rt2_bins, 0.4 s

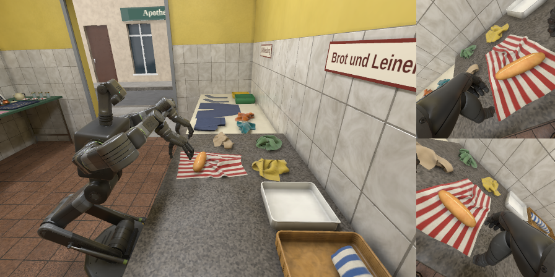R 437 -103 118, 0 -1 -100, 100 0 0, 78, tips 15 0 124, 21 93 125, 4 93 125, -13 94 122, -27 95 107. L 436 128 117, 0 0 -100, -100 0 0, 36, tips 15 -22 124, 21 -72 125, 4 -72 125, -13 -73 122, -27 -75 109. Base. Camera 560 -990 604, 1 91 -41, 100 -3 -3

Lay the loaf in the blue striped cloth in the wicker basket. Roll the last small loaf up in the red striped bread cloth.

0 128 127 128 128 128 128 48 128 128 128 128 128 128 128 128 128 128 128 128 128 128 128 129 127 128 127 128 128 161 128 128 128 128 128 128 128 128 128 128 128 128 128 128 128 124 140 128
